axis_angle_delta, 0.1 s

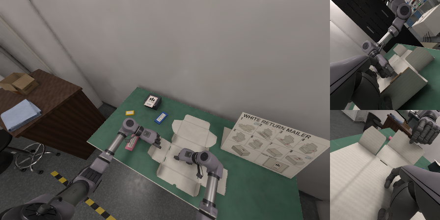R 417 -9 850, 1 1 -100, 0 100 1, 28, tips 15 17 108, 24 76 109, 5 43 74, -11 40 66, -27 38 59. L 413 181 932, 13 -43 -90, 6 90 -42, 25, tips 16 -20 106, 24 -77 110, 5 -43 74, -11 -40 66, -27 -37 60. Base. Camera 226 31 1649, 52 25 -81, 44 -90 0

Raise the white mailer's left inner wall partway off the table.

right position: -0.3 -0.1 -0.7; rotation: -0.91 0.35 0.24 0.3; gripper: 3.2; thumb: 0.0 -0.1 0.2; index: 0.1 0.6 0.3; middle: 0.0 0.0 0.0; ring: 0.0 0.0 0.0; little: 0.0 0.0 0.0
left position: 0.0 -3.2 2.4; rotation: 0.99 0.01 0.12 8.3; gripper: 2.7; thumb: 0.0 0.2 0.1; index: 0.0 0.0 0.0; middle: 0.0 0.0 0.0; ring: 0.0 0.0 0.0; little: 0.0 0.0 0.0
base: 0.0 0.0 0.0
